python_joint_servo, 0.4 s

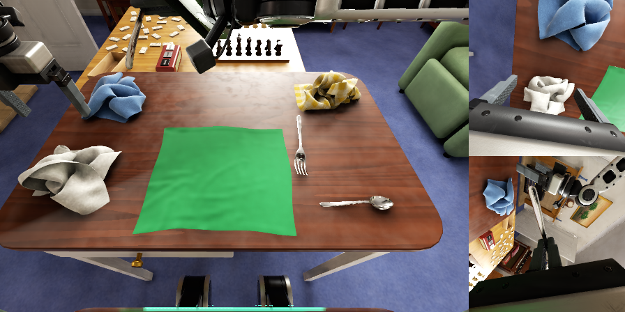R joints 100 26 -95 109 34 -18 -63, 470 129 1081, 42 89 -20, -51 41 75, 6. L joints -41 124 30 101 113 -70 27, 431 356 915, 0 0 -100, 0 -100 0, 110. Torso joints 339. Base. Head 0 54. Camera 113 0 1202, 58 0 -81, 0 -100 0
right.servo_j([1.745, 0.460, -1.666, 1.897, 0.587, -0.322, -1.099])
right.gripper.move(0.006)
left.servo_j([-0.718, 2.165, 0.518, 1.757, 1.969, -1.228, 0.471])
left.gripper.move(0.110)
torso.move(0.339)
base.move(0.000, 0.000, 0.000)
head.move(0.000, 0.950)

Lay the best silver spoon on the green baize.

right.servo_j([1.596, 0.469, -1.551, 1.920, 0.474, -0.434, -1.111])
right.gripper.move(0.000)
left.servo_j([-0.716, 2.165, 0.519, 1.757, 1.970, -1.231, 0.471])
torso.move(0.338)
head.move(0.002, 0.952)
